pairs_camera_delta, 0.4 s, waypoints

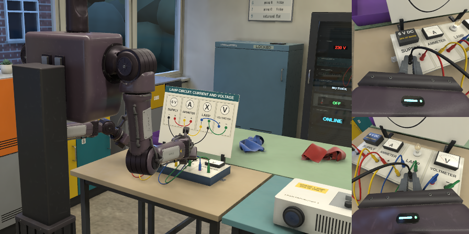R 40 191 1850, 8 41 91, 99 4 -10, 11. L -184 149 2019, 65 51 57, 55 21 -81, 11. Base. Camera 1546, 2 -97 -23

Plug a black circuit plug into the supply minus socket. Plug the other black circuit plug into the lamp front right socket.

R: position x=-1 y=+19 z=+3 rotation rx=-0.1 ry=+0.0 rz=+0.0 grip=-11 | L: position x=-1 y=+19 z=+3 rotation rx=+0.0 ry=+0.0 rz=+0.0 grip=-11 | base forward=+0 left=+0 turn_left=+0.0
